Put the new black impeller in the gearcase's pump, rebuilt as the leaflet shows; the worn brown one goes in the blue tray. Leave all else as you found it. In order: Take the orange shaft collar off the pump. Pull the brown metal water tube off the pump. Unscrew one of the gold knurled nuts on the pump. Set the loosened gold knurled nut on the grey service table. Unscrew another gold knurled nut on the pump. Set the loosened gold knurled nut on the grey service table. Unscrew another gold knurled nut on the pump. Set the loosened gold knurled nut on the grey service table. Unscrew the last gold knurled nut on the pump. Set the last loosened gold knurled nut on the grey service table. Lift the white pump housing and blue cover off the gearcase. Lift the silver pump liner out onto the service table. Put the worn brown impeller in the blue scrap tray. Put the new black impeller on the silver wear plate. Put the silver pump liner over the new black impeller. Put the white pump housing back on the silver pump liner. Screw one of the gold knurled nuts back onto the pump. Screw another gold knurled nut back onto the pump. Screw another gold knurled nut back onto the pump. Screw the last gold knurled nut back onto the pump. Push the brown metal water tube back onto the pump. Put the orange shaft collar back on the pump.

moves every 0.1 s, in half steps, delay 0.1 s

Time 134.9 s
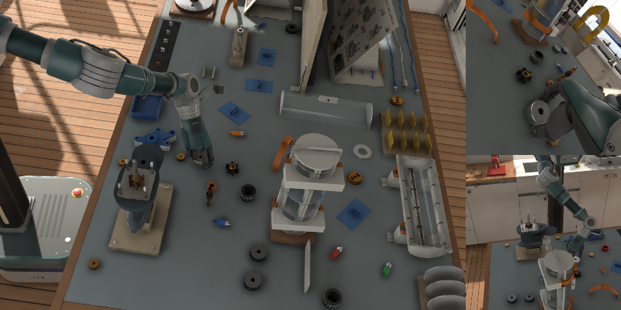C552 R499782473500600500541500409057t515510624i524582625m506582625r490541561l478541555e440683451

R497494503r500498503l500500502
R496470501r500499503
R496440498l501499502
R490418488500492500500r500501501
R482406479500484500500r500501501
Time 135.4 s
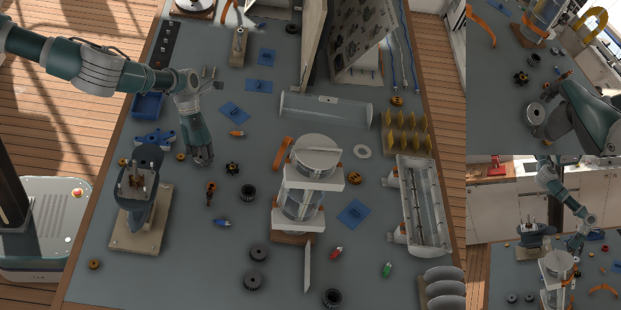C552 R499776473500600500541500409057t515511624i524582625m506583625r490539564l478539559e441678447

R474400470500478500500r500501501
R471400467500474503500e478416423
R470402465500472503500
R471404464500472503500
R469406461500472503500
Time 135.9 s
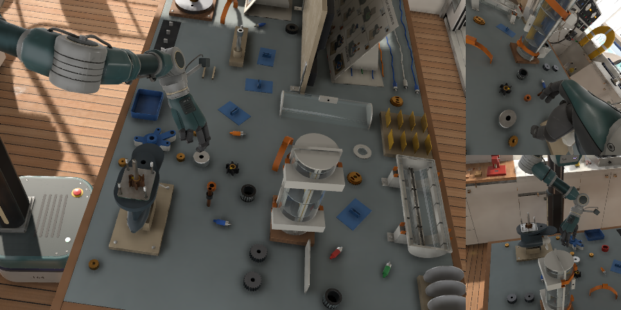C552 R494749464501600500559500419057t515511624i524582625m506583625r490540566l479539560e437656427

R465410456500470503500e438452416
R458420446500470500500e422476404
R451432434500470500500
R446446425500472503500
R442458424500472503500e384520410
